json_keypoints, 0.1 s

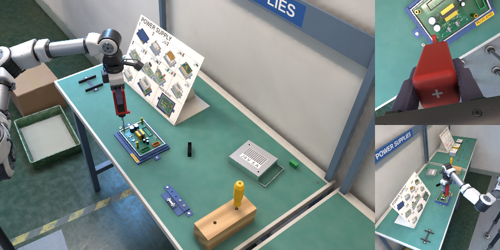R 680 167 200, 0 -1 -100, -27 -96 1, 42. Base. Camera 373 -879 1094, 35 62 -70, 87 -49 0
{"arm": {"points": [679.7, 168.2, 319.9, 688.5, 196.9, 199.7, 672.0, 137.3, 200.1]}, "base": [0.0, 0.0, 0.000]}

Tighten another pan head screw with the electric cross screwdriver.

{"arm": {"points": [680.9, 168.1, 313.0, 687.6, 192.3, 192.9, 673.6, 142.4, 193.2]}}
